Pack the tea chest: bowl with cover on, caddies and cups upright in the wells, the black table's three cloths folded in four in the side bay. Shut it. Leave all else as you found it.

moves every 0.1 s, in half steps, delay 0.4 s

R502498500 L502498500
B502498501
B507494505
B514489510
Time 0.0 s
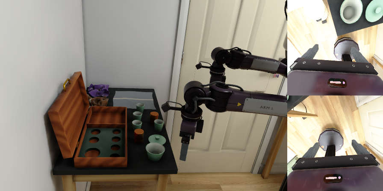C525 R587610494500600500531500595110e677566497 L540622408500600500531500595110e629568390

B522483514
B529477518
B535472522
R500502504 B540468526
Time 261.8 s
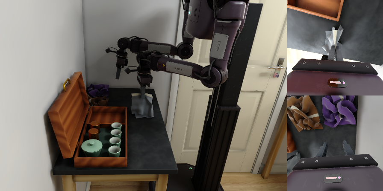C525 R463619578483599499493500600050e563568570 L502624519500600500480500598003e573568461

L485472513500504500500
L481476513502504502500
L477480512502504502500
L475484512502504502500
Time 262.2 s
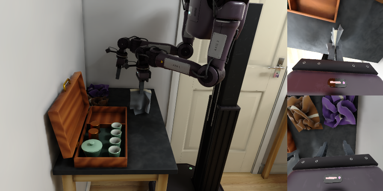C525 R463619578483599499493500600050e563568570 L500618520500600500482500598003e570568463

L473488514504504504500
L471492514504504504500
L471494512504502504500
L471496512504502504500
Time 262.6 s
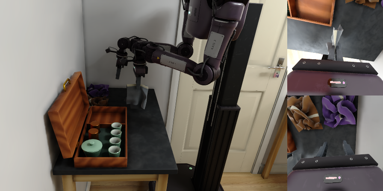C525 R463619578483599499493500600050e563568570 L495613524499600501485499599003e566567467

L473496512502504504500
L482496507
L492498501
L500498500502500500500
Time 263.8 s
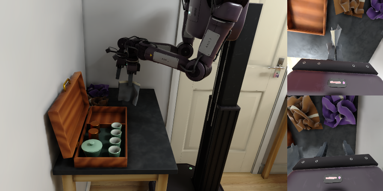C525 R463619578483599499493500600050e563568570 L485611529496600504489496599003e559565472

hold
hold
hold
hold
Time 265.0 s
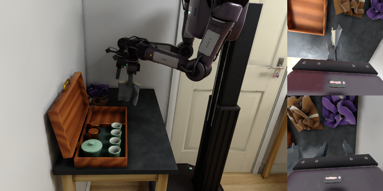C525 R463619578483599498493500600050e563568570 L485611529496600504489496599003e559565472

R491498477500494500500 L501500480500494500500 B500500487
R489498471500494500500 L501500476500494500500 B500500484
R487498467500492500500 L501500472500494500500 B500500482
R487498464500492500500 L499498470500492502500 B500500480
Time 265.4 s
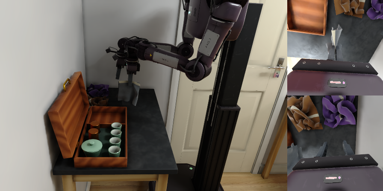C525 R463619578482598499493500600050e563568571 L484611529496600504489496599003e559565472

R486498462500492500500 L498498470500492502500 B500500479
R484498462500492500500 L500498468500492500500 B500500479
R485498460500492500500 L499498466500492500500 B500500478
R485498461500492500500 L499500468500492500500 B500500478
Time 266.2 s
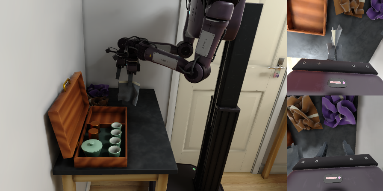C525 R463619578483599499493500600050e563567573 L484611529495600504489496599003e558567470

R494498479500496500500 L500498482500496500500 B500500487
R494498485500496500500 L500498486500496500500 B500500490
R496498488 L501498490 B500500494
hold
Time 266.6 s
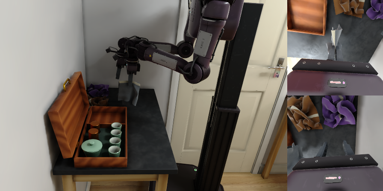C525 R463619578483598499493500600050e563567574 L485611529496600504489496599003e557567469

hold
hold
E501500
E510500
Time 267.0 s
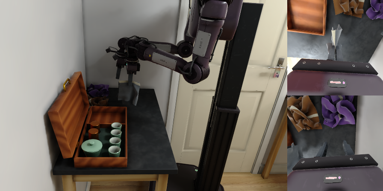C525 R463619578483599499494500600050e563566574 L484611529496600504489496599003e556567469

E522500
E527500
R502498498
hold
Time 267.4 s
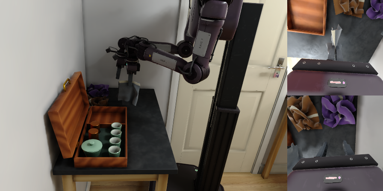C525 R463619578483599499494500600050e563566574 L484611529496600504489496599003e556567469

hold
hold
hold
hold
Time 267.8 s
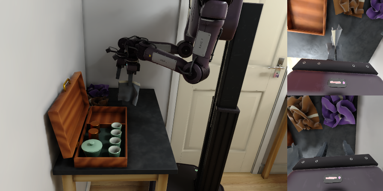C525 R463619578483599499494500600050e563566574 L484611529496600504489496599003e556567469

hold
L498498498
L492498498500500502500
L484496499502500504500
L480496497502502504500
L474494497502502506500
L470494497502502506500
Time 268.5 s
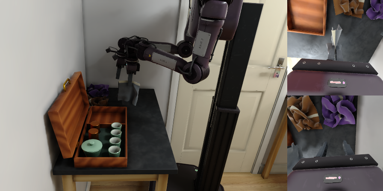C525 R463618578483599499494500600050e563566574 L484611529495600504489496599003e556567469

L470494497502502506500
L470494497502502506500
L470494497502502506500
L470494497502502506500
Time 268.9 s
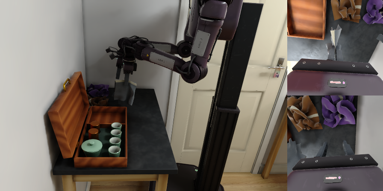C525 R463618578483599499494500600050e563566574 L478610529492600505491494599003e554567470

L470494497502502506500
L470494497502502508500
L470498497502502508500
L472502495502502506500
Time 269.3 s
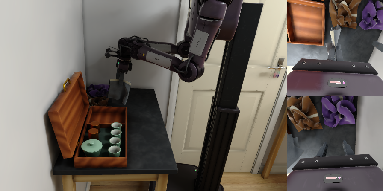C525 R463618578483599499494500600050e563566574 L471609528488599507492492599003e551567471

L474508495504502504500
L480514495504502504500
L486520497
L492526494502500502500
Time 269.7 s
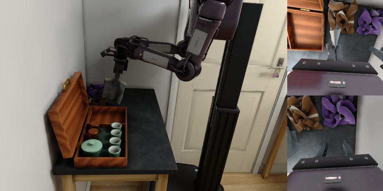C525 R463618578483599499494500600050e563566574 L464609528484598509494490599003e548566472

L496526490504500500500
L499526486
L499522482504500498500
L501520476504500496500
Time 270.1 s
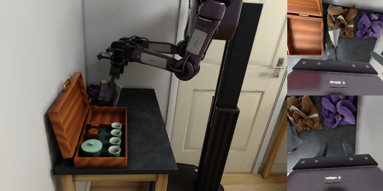C525 R463618578483599499494500600050e563566574 L460613527482598511496488599003e547566473

L503518476504502496500
L503518476504500498500
L503516476504500498500
L505516474502500496500
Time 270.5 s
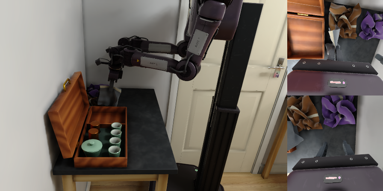C525 R463618578483599499494500600050e564566574 L459619524483598514495485599003e549566474

L505516472504500496500
L505514472504502496500
L505512474504500498500
L503512474504500498500
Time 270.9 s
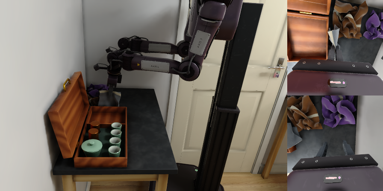C525 R463618578483599499494500600050e563566574 L459623519486598517495483598003e551566476

L503512472504500498500
L503512472504500498500
L503512474506500498500
L503512474506502496500e490498500
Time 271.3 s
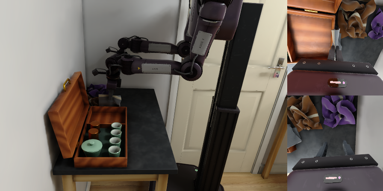C525 R463619578483599499494500600050e563566574 L460626514488597519495480598003e553566477

L505512472e488500492
L503512472504500498500e488500494
L503512474506500498500
L503512474504500498500
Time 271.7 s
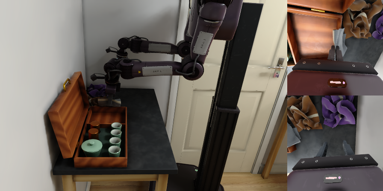C525 R463618578483599499494500600050e563566574 L460629507491597523495476597003e554566479

L505512474504500496500
L503512474504500496500e484498493
L503514474504500498500e484498491
L503514472504500498500e486498495
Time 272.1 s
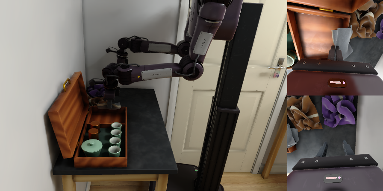C525 R463618578483599499494500600050e563566574 L460632502493596526495473596003e552566478

L505514474504500498500e486498497
L503514474504500498500
L503514474
L503514474502500500500
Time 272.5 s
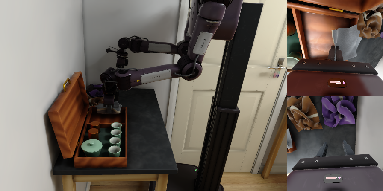C525 R463618578483599499494500600050e563566574 L461636495495596529494470595003e551566477

L505514474504500500500
L505514474
L503514478502500500500
L503512480
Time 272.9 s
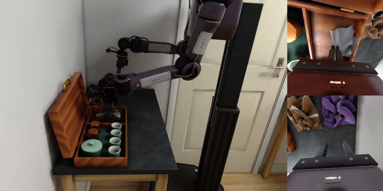C525 R463618578483599499494500600050e563566574 L461639490497595532494468595003e549565476

L503508484502500498500
L504504492
L502500496
hold
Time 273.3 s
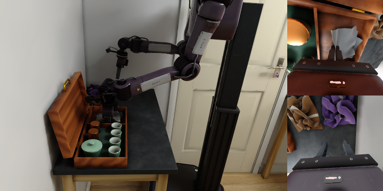C525 R463618578483599499494500600050e563566574 L461643484497594534494466594003e547565475

hold
hold
hold
hold
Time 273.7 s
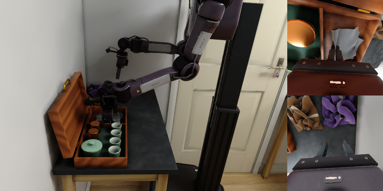C525 R463618578483599499494500600050e563566574 L462644482498594534493465594004e546565474

L502498502
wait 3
L502500502500500500517
hold
L502498500
hold
hold
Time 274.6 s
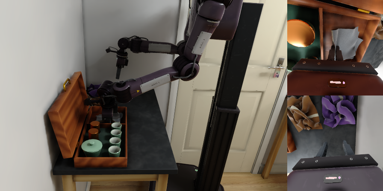C525 R463618578483599499494500600050e563566574 L462644483498594534493466594003e546565474

hold
hold
L502496500
L502494498
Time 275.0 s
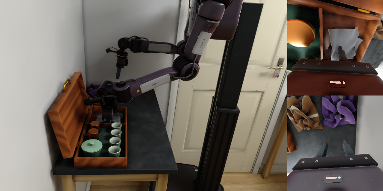C525 R463618578483599499494500600050e563566574 L462644483498594534493466594020e546565474

L502492498
L502494498
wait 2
L502494498
L502488498
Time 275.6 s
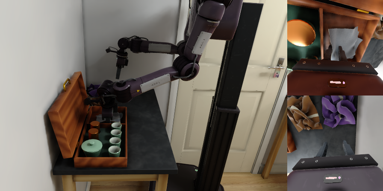C525 R463618578483599499494500600050e563566574 L462643482498594534493466594020e546565474

L502480496
L504474494500500502503
L504470492
L504470494
L502480496e490500498
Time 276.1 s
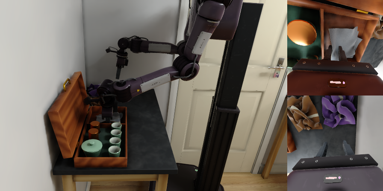C525 R463618578483599499494500600050e563566574 L462642482498594534493466594020e546565475

Le485500483
Le485500475
L502498498e485500475
L502486500498500500500e489500484
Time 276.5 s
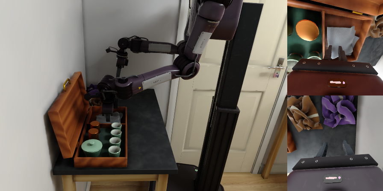C525 R463618578483599499494500600050e563566574 L462637480497594534494465594020e547565478

L504472502496500500507e496498500
L502466506492500502500e506500508
L502468510488500504505e514504503
L502468512486500507500
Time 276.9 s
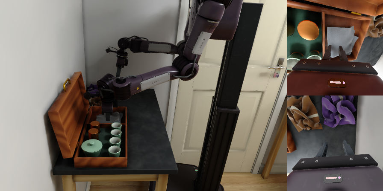C525 R463619578483599499494500600050e563566574 L462635480497594534494466594023e545565474

L502468510486500507503
L500472510488500506500
L500476512490500504500
L500480510492500502500
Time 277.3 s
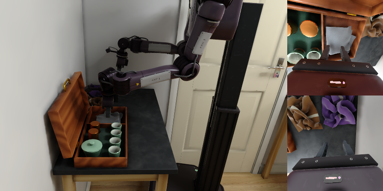C525 R463619578483599499494500600050e563566574 L462629481495596528494471596035e547566475

L502486506494500502500
hold
L502496502
hold
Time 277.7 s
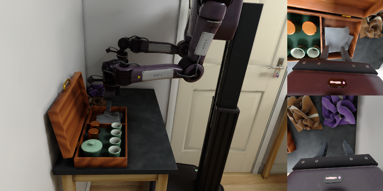C525 R463618578483599499494500600050e563566574 L462623484491598519495480598038e551567473

hold
hold
R502498500 L502498500
Re494512502 Le494512510
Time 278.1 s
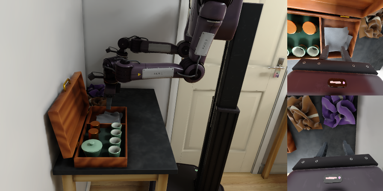C525 R463618578483599499494500600050e563566574 L462621484490598517495483598038e552567473

Re494522502 Le493520520
Re494524502 Le493520520
L502498500
hold
hold
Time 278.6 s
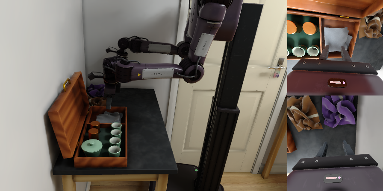C525 R463619578483599499494500600050e563567574 L462621484490598517495483598038e552568474

hold
hold
hold
hold
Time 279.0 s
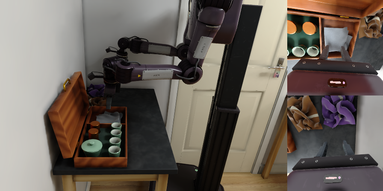C525 R463618578483599499494500600050e563570575 L461621484490598517495483598038e551570477

L502496498498504502500
L502494496496510502500e498506496
L500492492492516504500
L500490488488524506500e503506484
L501486484486532507500e509504480
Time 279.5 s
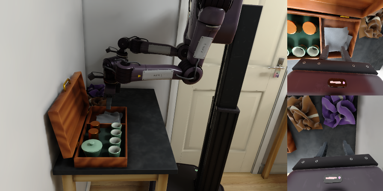C525 R463618578483599499494500600050e563570575 L462621484490598517496483598038e551570476

L503484484484538507500e511504476
L503480486480544509500e511504470
L508480490480550507500e511504468
L510480494480554507500e513502467
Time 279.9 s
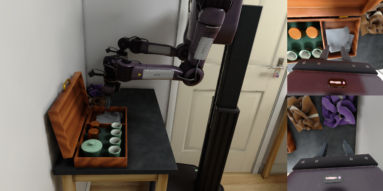C525 R463618578483599499494500600050e563571575 L461619482489599511511490599038e552571475

L514480499480556505500e515502465
L518476507480554503500e515502467
L525472517484550501500e515502471
L533468533488546500500e517500475
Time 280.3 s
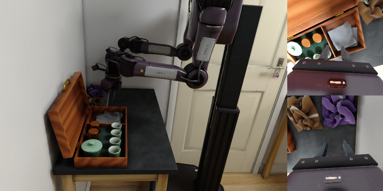C525 R463618578483599499494500600050e563571575 L462615480486599502545505589038e556572469

L544466544494540498500e517500479
L548468546498532496500e515498483
L548474542500528496500e512498490
L541480534500524496500e510500492
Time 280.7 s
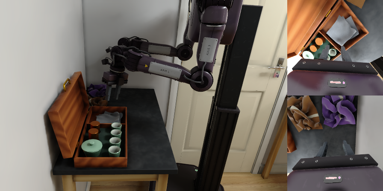C525 R463618578483599499494500600050e563571575 L466610482483598495575516564038e560572462

R502500500 L531486525502518496500e504500496
L521492513502510498500
L510496506
hold
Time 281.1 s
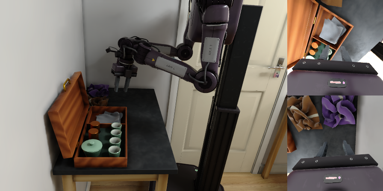C525 R463618578483599499494500600050e563571575 L476604492485599497589515543038e565572458

hold
hold
hold
R500498498500504500500
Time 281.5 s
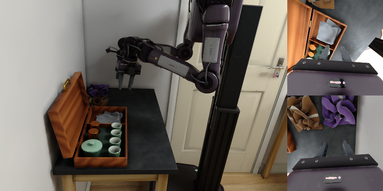C525 R463618578483599499494500600050e563571575 L479602494486599499592514537038e566572457

R498498494498510498500
R494498492496516498500
R489498486494524498500
R487496483494530496500
R485494481494536494500
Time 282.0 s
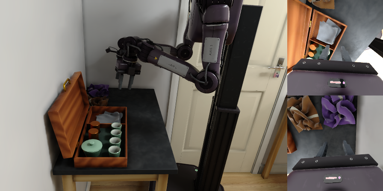C525 R463618578483599499496500600050e563571575 L479602494486599499592514537038e566572457

R481492479492544494500e470492499
R481492475492548494500
R481492473492552492500
R479490471494554492500
